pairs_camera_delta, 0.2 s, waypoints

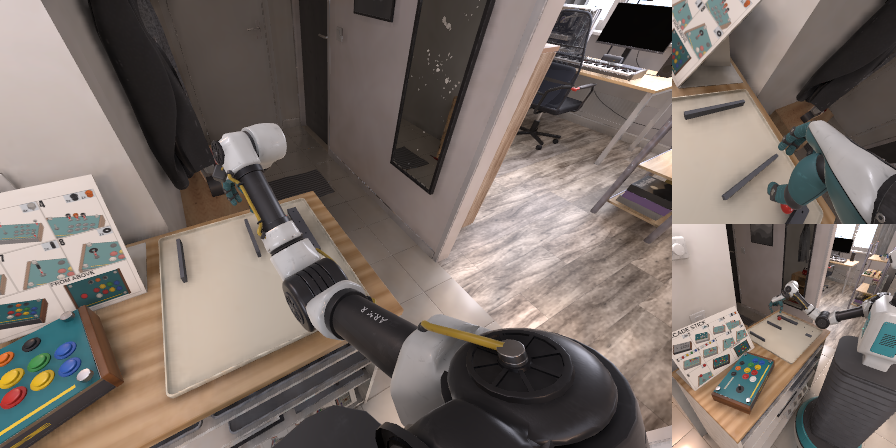R -240 -53 718, -1 73 68, -81 -40 42, 49, tips 15 15 124, 23 78 126, 6 79 125, -10 40 66, -22 39 60. Base. Head -38 42. Camera 611, 2 -73 -69

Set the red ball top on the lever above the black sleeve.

position x=+36 y=-18 z=+37 rotation rx=+0.3 ry=+3.6 rz=+3.5 grip=-1 thumb thumb_x=+0 thumb_y=+0 thumb_z=+1 index index_x=+0 index_y=+0 index_z=+0 middle middle_x=+0 middle_y=+0 middle_z=+1 ring ring_x=+0 ring_y=+0 ring_z=+0 little little_x=+0 little_y=+0 little_z=+0 | base forward=+0 left=+0 turn_left=+0.0
